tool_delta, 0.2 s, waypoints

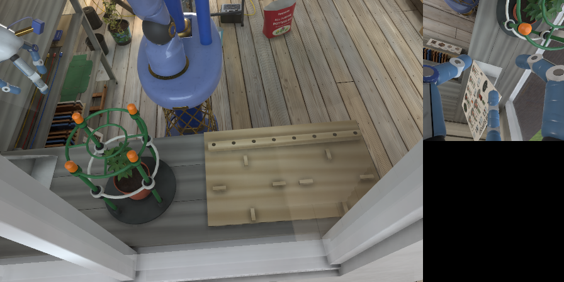R -460 469 486, 8 100 -2, -12 -1 -99, 70, tips 0 -43 147, 37 22 146, -37 21 146. Base. Camera 887, -6 84 54, 100 7 0

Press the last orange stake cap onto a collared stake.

done
